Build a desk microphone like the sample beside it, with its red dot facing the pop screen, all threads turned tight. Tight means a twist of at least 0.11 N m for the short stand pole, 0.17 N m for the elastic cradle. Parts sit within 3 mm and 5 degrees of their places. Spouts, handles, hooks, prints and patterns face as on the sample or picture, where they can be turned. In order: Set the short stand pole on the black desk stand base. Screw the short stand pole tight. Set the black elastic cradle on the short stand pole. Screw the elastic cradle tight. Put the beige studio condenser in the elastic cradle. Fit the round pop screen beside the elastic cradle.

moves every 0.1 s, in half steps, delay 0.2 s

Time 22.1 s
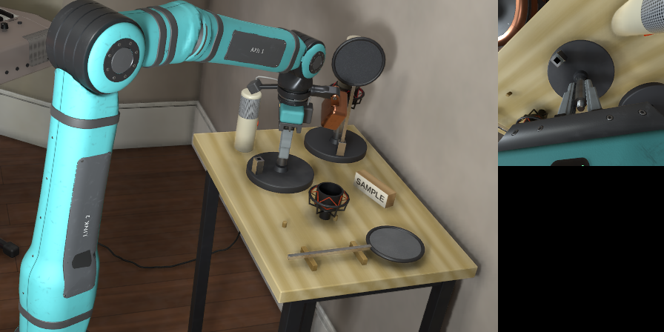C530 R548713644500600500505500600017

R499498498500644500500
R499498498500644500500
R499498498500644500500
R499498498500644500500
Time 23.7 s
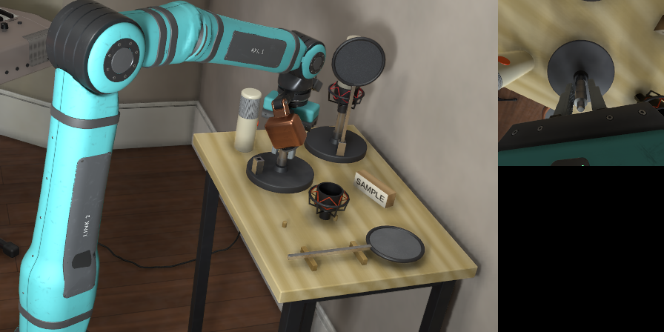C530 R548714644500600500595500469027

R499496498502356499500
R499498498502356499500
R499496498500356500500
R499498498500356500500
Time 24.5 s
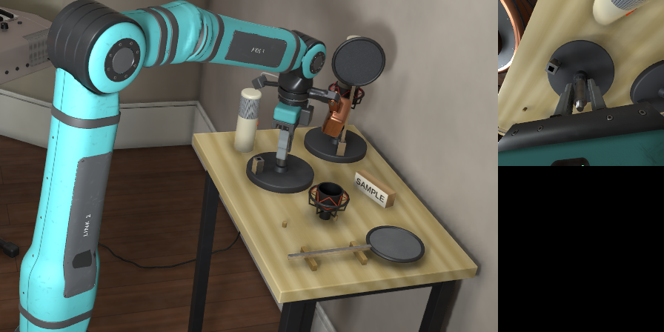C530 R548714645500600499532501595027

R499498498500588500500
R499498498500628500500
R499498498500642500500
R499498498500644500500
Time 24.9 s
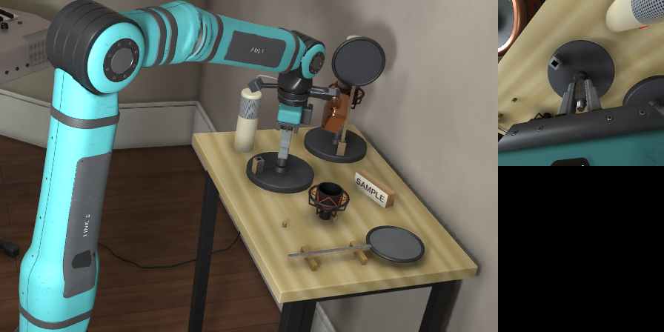C530 R548714644500600500513500599018

R499498498500644500500
R499498498500644500500
R499498498500644500500
R499498498500642500500
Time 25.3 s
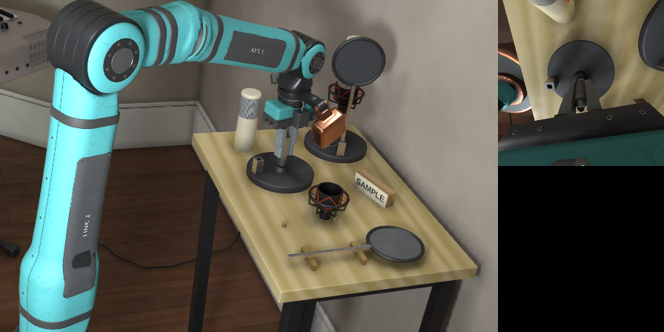C530 R548714644500600500586500551017

R499498498500636500500
R499498498500596500500
R499498498500544500510
R499498498500470500500
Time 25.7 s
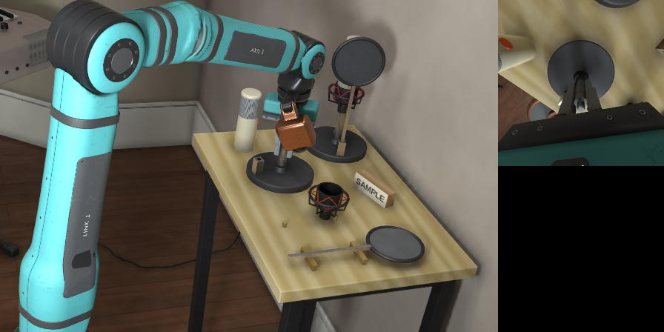C530 R548714644500600500596500471017

R499498498500412500500
R499496498500374500500
R499496498500360500500
R499496498500356500500
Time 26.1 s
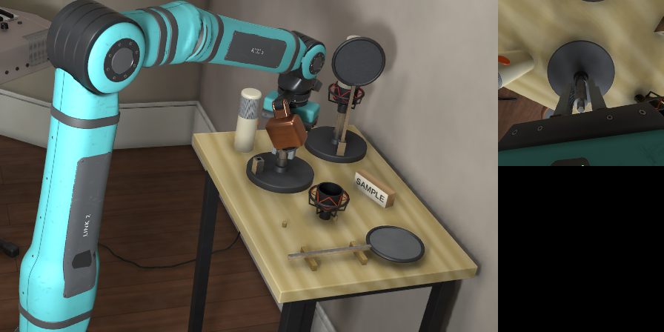C530 R548714644500600500595500469027

R499498498502356499500
R499498498502356499500
R498498497502356499500
R498496497500356500500
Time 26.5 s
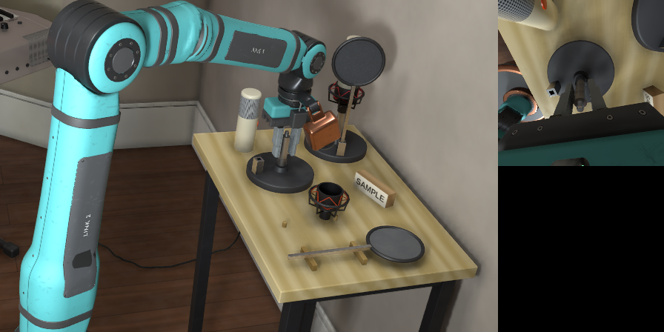C530 R548714645499600500587501549027

R498496497500364500500
R499496498502404499500
R499498498502456499473
R499498498502530499500
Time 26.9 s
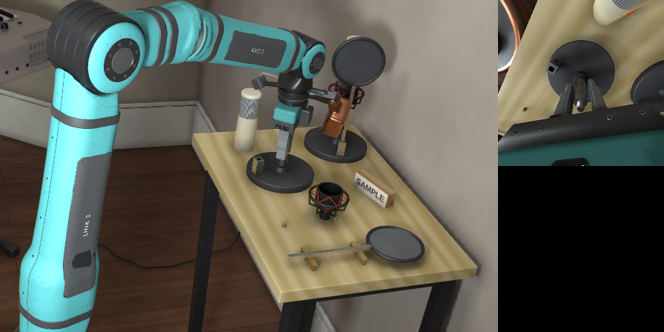C530 R548714644500600499523501597027

R499498498500588500500
R499498498500626500500
R499498498500640500500
R499498498500644500500
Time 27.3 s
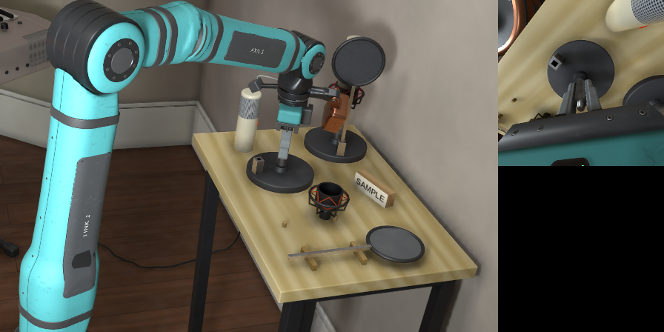C530 R548714644500600500513500599017

R499498498500644500500
R499498498500644500500
R499498498500644500500
R499498498500644500500
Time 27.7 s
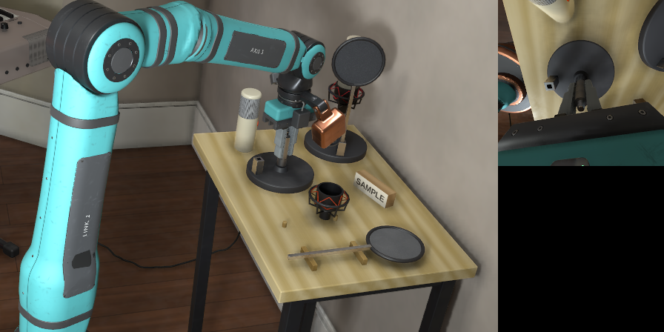C530 R548714644500600500586500551017

R499498498500636500500
R499498498500598500500
R499498498500544500510
R499498498500470500500
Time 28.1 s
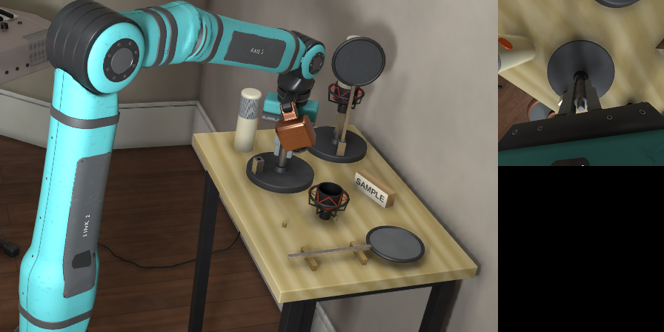C530 R548714644500600500598500480017

R499498498500412500500
R499496498500374500500
R499496498500360500500
R499496498500356500500
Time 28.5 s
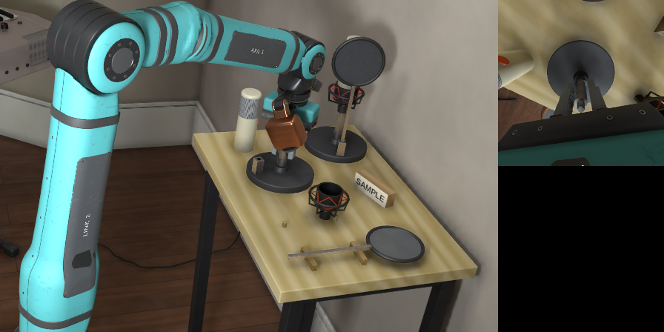C530 R548714644500600500595500469027

R499498498500356500500
R499498498502356499500
R499498498502356499500
R498496497502356499500
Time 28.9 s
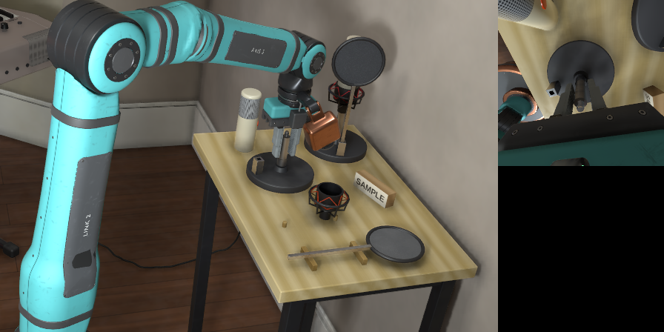C530 R548714645500600499587501549027

R498496497500364500500
R498496497500404500500
R499498498500448500500
hold
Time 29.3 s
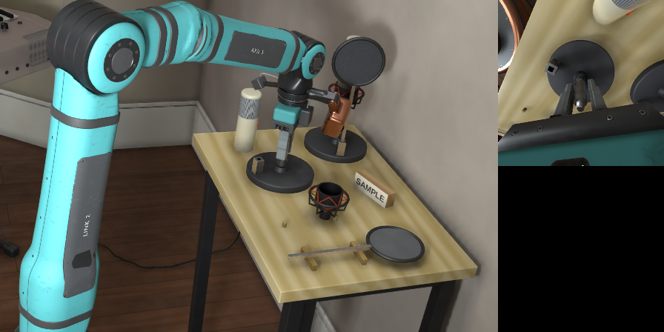C530 R548714644500600500523500597027

hold
hold
hold
R499496498502548499473
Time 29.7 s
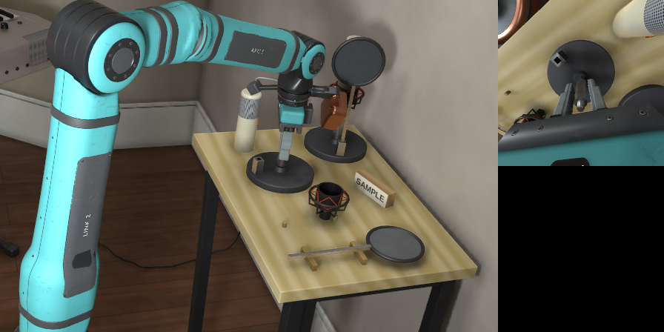C530 R548714644500600500500500600027

R499496498500594500500
R499496498500632500500
R499496498500642500500
R499496498500644500500
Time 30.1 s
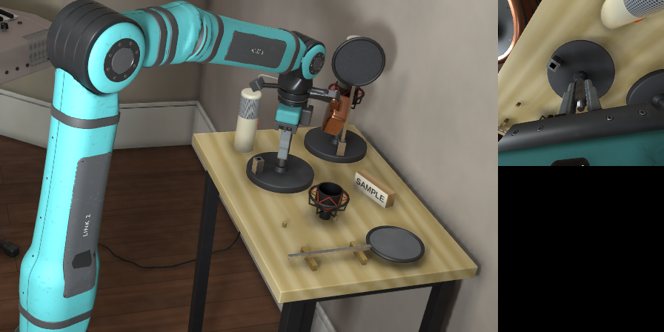C530 R548714644500600500530500595017

R499496498500644500500
R499496498500642500500
R499496498500642500500
R499496498500644500500
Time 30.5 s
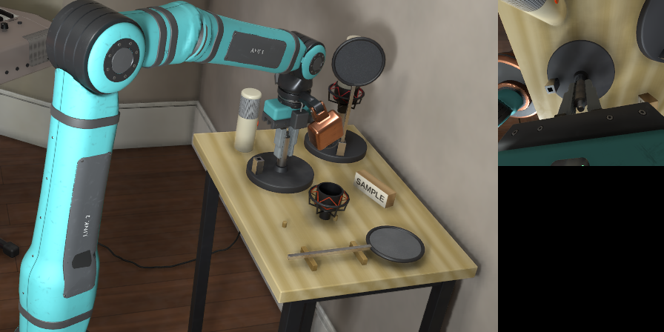C530 R548714644500600500591500541017

R499496498500636500500
R499496498500598500500
R499496498500544500510
R499496498500470500500
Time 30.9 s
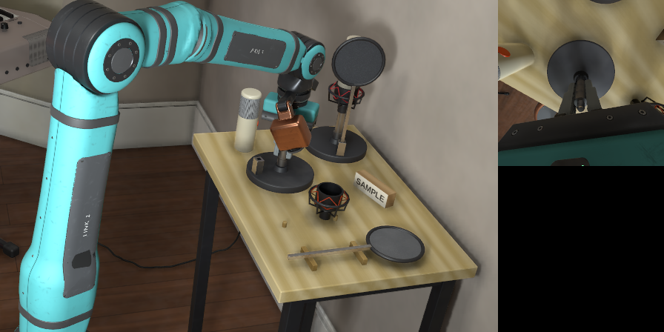C530 R548714644500600500596500471017

R499498498500412500500
R499498498500374500500
R499498498500360500500
R499496498500356500500
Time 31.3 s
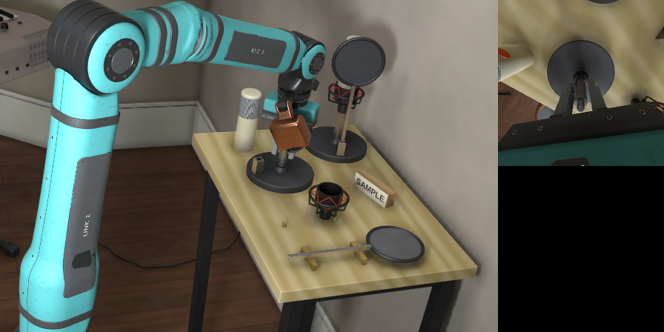C530 R548714644500600500595500469027

R499496498500356500500
R499498498502356499500
R499498498502356499500
R498498497502356499500
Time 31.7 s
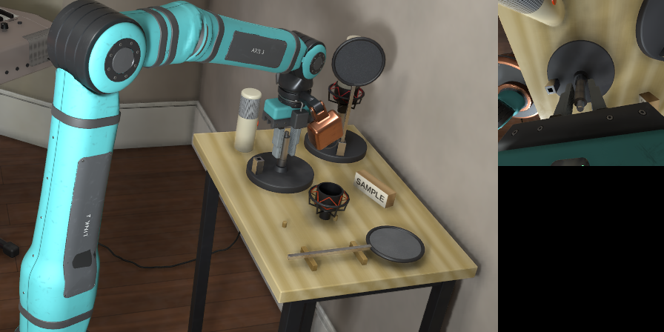C530 R548714644499600499587501549027

R498496497502364499500
R498496497500402500500
R499496498500456500473
R499498498500530500500
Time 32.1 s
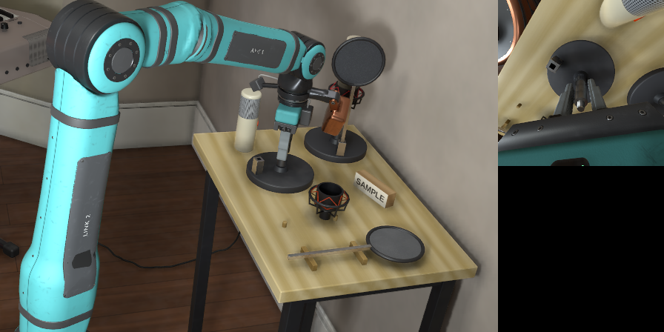C530 R548714644500600500514500599027

R499498498502590499500
R499498498502628499500
R499498498500640500500
R499498498500642500500
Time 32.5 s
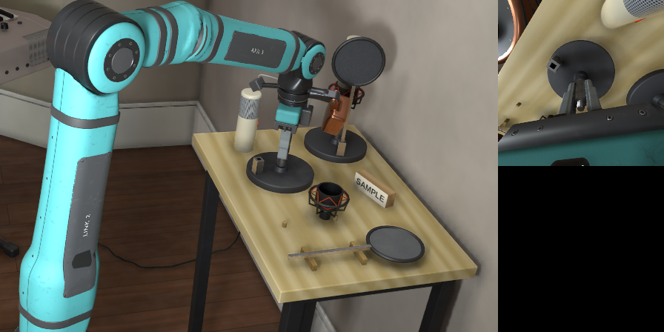C530 R548714644500600500531500595017

R499498498500644500500
R499498498499644498500
R499498498499644498500
R499498498500644500500
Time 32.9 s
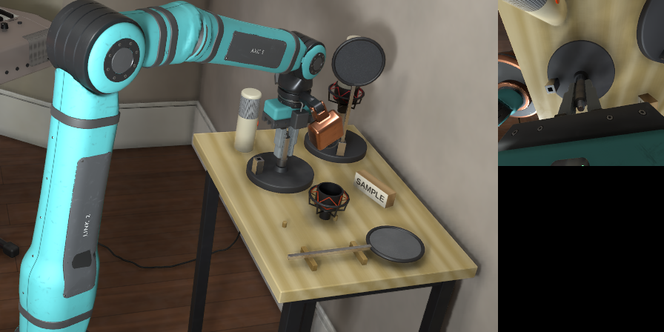C530 R548714644500600500591500542017

R499498498500636500500
R499498498500598500500
R499498498500544500510
R501498497500470500500
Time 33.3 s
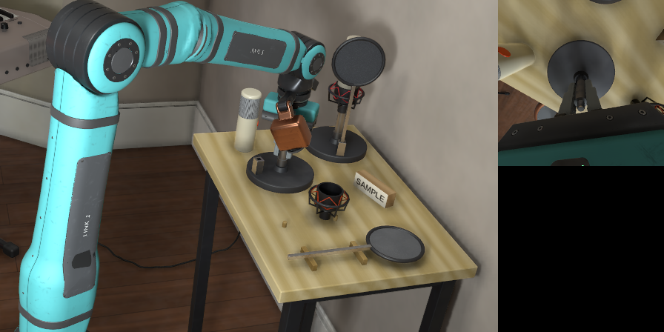C530 R548714644500600500593500462017

R501498497499412498500
R499498498499374498500
R499498498499358498500
R499498498500356500500
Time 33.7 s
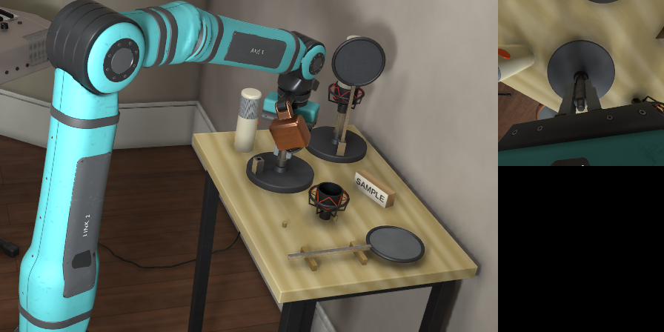C530 R548714644500600500595500469017

R499496498500356500500
R499496498500356500500
R499498498502356499500
R498498497502356499500
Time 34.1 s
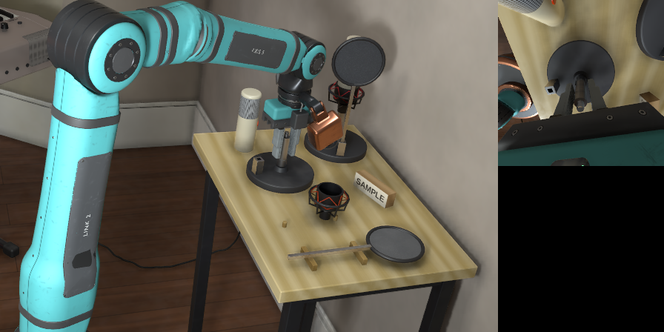C530 R548714644500600500582501557027

R498498497502364499500
R498496497500402500500
R499496498500456500473
R499498498500530500500
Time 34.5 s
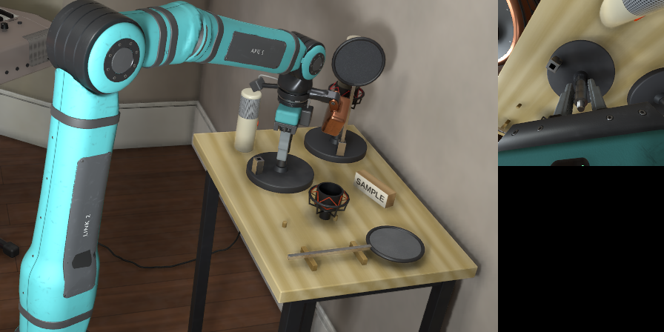C530 R548714644500600500514500599027

R499498498502590499500
R499498498502626499500
R499498498500640500500
R499498498500644500500
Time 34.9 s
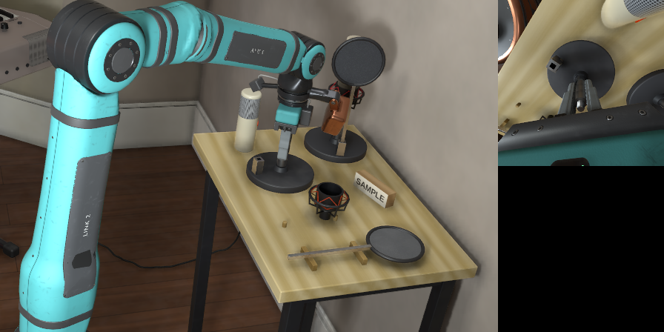C530 R548714644500600500531500595017

R499498498500644500500
R499498498499644498500
R499498498499644498500
R499498498500644500500
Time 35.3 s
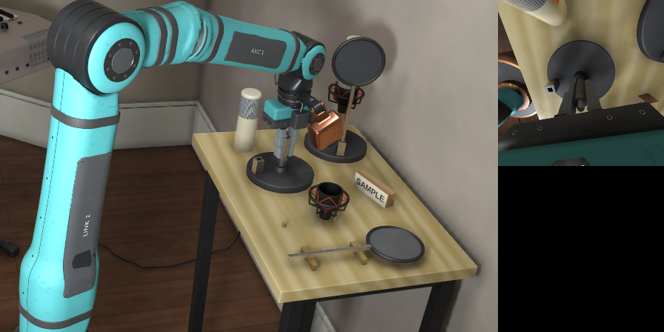C530 R548714644500600500591500542017

R499498498500636500500
R499498498500596500500
R499498498500552500500
hold
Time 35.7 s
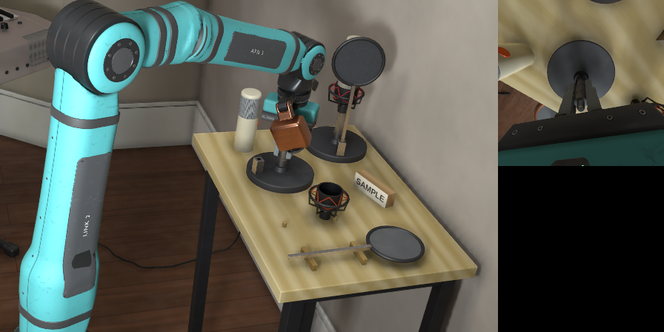C530 R548714644500600500593500462017

hold
hold
hold
R499498498499454498510
R501498497499406498500
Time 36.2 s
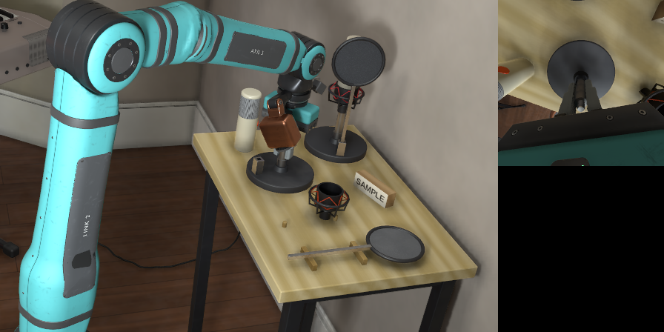C530 R548714644500600500586500450017

R499498498500368500500
R499496498500358500500
R499496498500358500500
R499496498500356500500
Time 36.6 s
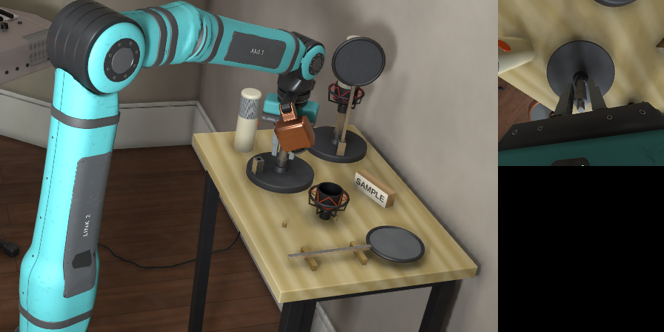C530 R548714644500600500599500488027

R498498497500356500500
R499498498500356500500
R499498498502356499500
R499496498502364499500
